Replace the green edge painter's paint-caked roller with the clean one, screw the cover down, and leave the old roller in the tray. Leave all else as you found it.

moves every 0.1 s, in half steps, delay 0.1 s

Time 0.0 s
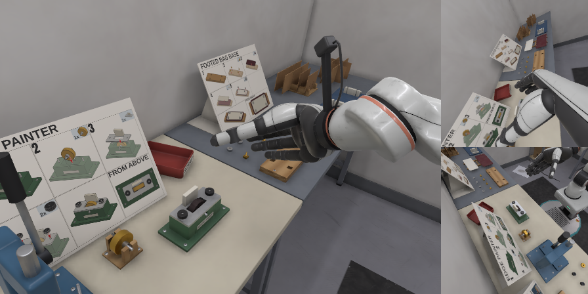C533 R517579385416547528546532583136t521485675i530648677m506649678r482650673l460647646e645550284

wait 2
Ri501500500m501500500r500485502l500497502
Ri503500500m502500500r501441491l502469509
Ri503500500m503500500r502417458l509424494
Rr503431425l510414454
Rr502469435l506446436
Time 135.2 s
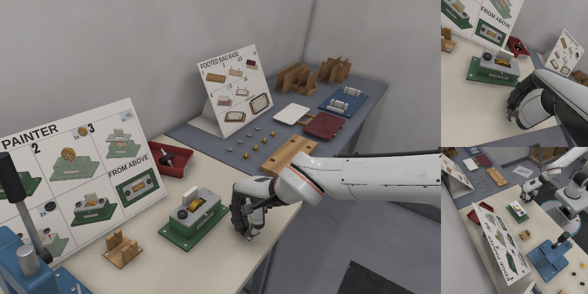C533 R531652394500600500458500591015t521546676i534581678m509584678r486558584l470557575e617544301

R498444503
R484436518
R469442534r500502498l500501499
R456460549
R447478558
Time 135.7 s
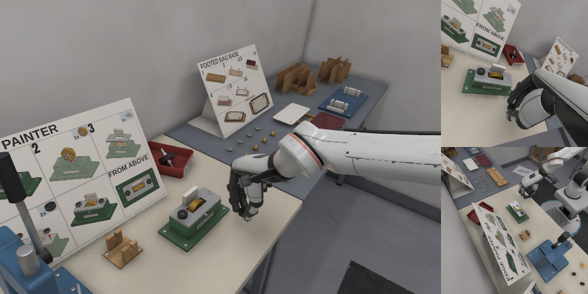C533 R526637399500600500458500591015t521546677i534581678m509584678r486559580l469559573e614544304

R444490558
R446494552
R452498541
R456500532
R468502523
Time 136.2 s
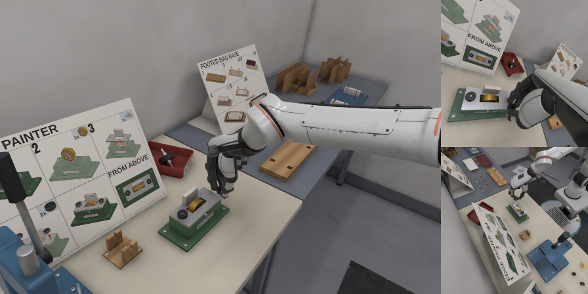C533 R511635413501600499458502591015t521546677i534581678m509584678r486560579l469559572e600548317

R478500516
R488498509
R496498502
R500498500
hold
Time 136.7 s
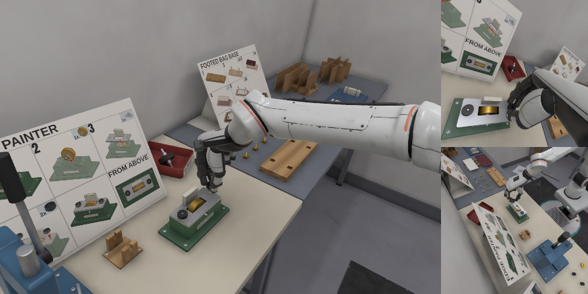C533 R506635416500600500458501591015t521546677i534581678m509584678r486560579l469559572e598549319

hold
hold
R501502498
R501506498
R500508497
R501506498
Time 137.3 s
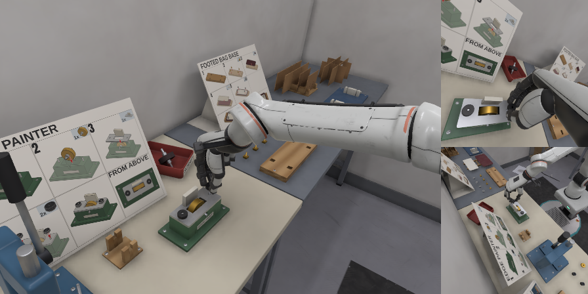C533 R506637416500600500458500591015t521546677i534581678m509584678r486560579l469559572e597549319

R501506498
R503506500
R501506498
R500504500
R500504500
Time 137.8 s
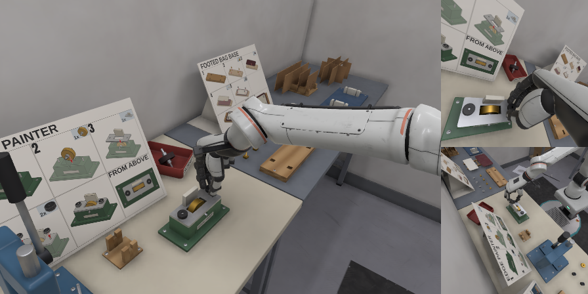C533 R506639416500600500458500591015t521546677i534581678m509584678r486560579l469559572e597549320

R503504500
R503504500
R503504500
R501506498
R501506498
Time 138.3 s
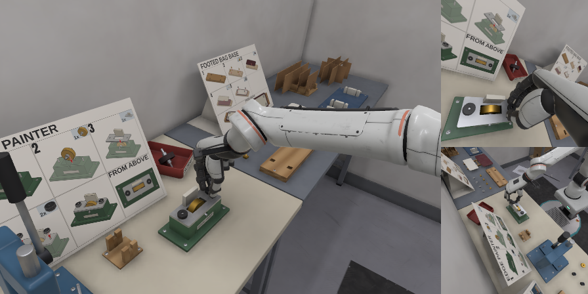C533 R506640416500600500458500591015t521546677i534581678m509583677r486560579l469559572e597549320

R501508498
hold
R501498498
hold
hold
hold
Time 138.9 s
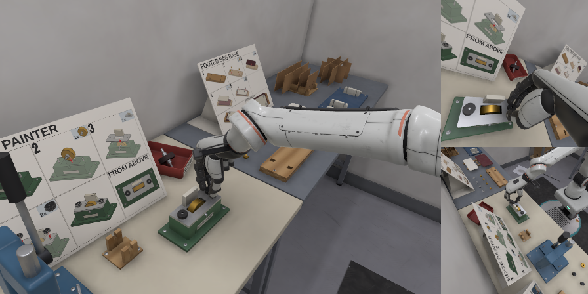C533 R506640416500600500458500591017t521544677i534582678m508584678r486560579l469559572e597549320

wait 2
R501500498t501508498i499496499m500497499
R501502498t500501500i500499500m500499500
Rt500499500i500501500m500501500
Rt500499500i500502500m500502500
Rt500498500i500502500m500502500
Rt500498500i500503500m500503500
R503498500t501493500i500511500m500509500r500498503l500499502
R503498502t501491500i500514500m500514500r500498509l501497507
R501498508t500494500m500510500l501498505
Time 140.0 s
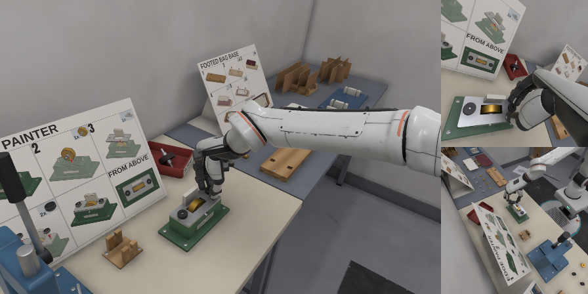C533 R506640416500600500458500591034t521538677i534593678m508594678r486558583l469558575e597549320

R496500515m500504500r500499505l501497505
R494500518m500499500r500500503l501498504
R492498517r500500503l501498504
R488498509r500500503
R480498503t501506499r500500503l500500502
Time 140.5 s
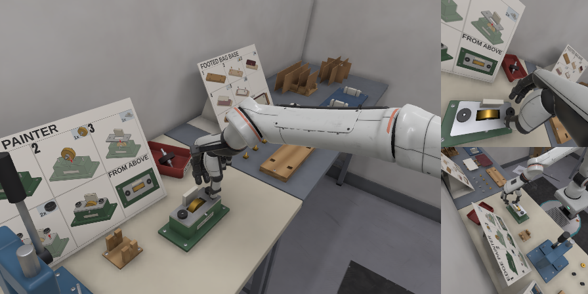C533 R504641420500600499458501591047t519529678i534598678m508597678r486557591l470554582e594551323

R475498506t502509498r500500503l500501502
R476498515t504511498
R481498526t503514498
R490496533t500515498
R508498533t497512498
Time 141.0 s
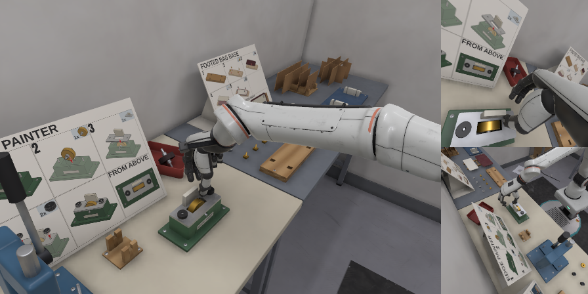C533 R498641424501600499458501591039t526537676i534598678m508597678r486557594l470555584e589554327

R524498525t495506498
R532498511t497499500
R531496498t499494501
R528498489t500492502
R523500480t500490502
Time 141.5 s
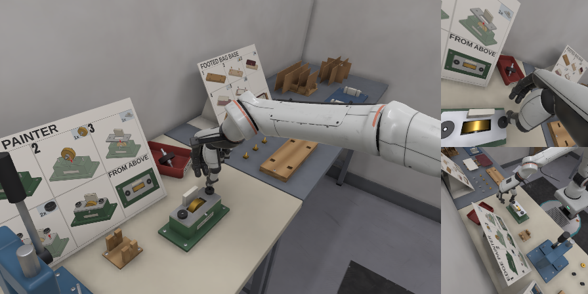C533 R505640427500600500458500591032t521544675i534598678m508597678r486557594l470555584e593552326

R512502474t500488503
R500502470t501486503
R492502471t503486503
R482500474t507489502
R478498483t509495501
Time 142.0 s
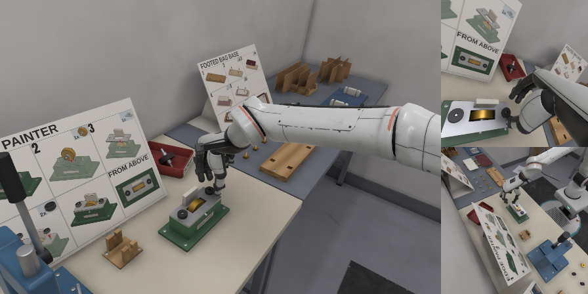C533 R505641421500600500458500591048t517528678i534598678m508597678r486557594l470555584e595551323

R474498491t508501500
R475498504t506505499
R476498512t503507499
R483500522t501508499
R491498528t499509499
